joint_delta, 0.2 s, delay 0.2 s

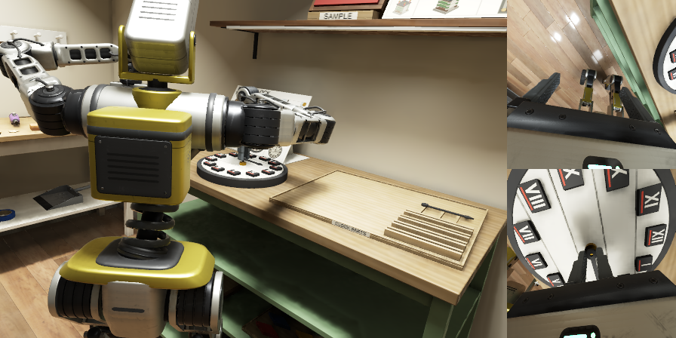R joints 81 40 -73 93 -97 101 5, 481 -188 62, 0 0 -100, 73 -68 0, 19. L joints 114 47 -91 117 -68 97 -109, 360 162 171, 0 0 -100, 0 -100 0, 110. Torso joints 344. Base. Camera -744 -204 388, 96 -2 -29, 1 -100 8

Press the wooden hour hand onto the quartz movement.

R488501495501491487499481 L500500500499500500500500 B500500500
